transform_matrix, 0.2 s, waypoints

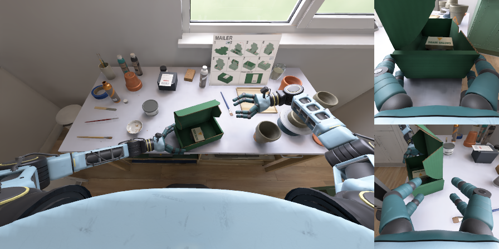R 501 -240 910, 0 91 -41, 100 1 0, 55, tips 19 -36 131, 19 35 131, -19 36 131, -19 -35 131. L 384 49 790, 34 -90 -28, -93 -36 0, 112, tips 19 74 126, 19 -79 123, -19 -75 125, -19 72 127. Base. Head 1 60. Camera 120 1 1395, 50 1 -86, 1 -100 0
right matrix: -0.005 1.000 -0.004 0.501 0.409 0.006 0.913 -0.240 0.913 0.003 -0.409 0.910; gripper: 0.055; thumb: 0.019 -0.036 0.131; index: 0.019 0.035 0.131; middle: -0.019 0.036 0.131; ring: -0.019 -0.035 0.131
left matrix: 0.097 -0.934 0.344 0.384 -0.260 -0.357 -0.897 0.049 0.961 -0.002 -0.277 0.790; gripper: 0.112; thumb: 0.019 0.074 0.126; index: 0.019 -0.079 0.123; middle: -0.019 -0.075 0.125; ring: -0.019 0.072 0.127
base: 0.000 0.000 0.000
head: 0.012 1.040

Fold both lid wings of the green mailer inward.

right matrix: -0.005 1.000 -0.004 0.501 0.409 0.006 0.913 -0.241 0.913 0.003 -0.409 0.910; gripper: 0.054; thumb: 0.019 -0.034 0.131; index: 0.019 0.036 0.131; ring: -0.019 -0.036 0.131
left matrix: 0.082 -0.954 0.288 0.392 -0.257 -0.300 -0.919 0.047 0.963 0.001 -0.270 0.790; thumb: 0.019 0.064 0.131; index: 0.019 -0.065 0.130; middle: -0.019 -0.052 0.133; ring: -0.019 0.053 0.133
head: 0.009 1.040
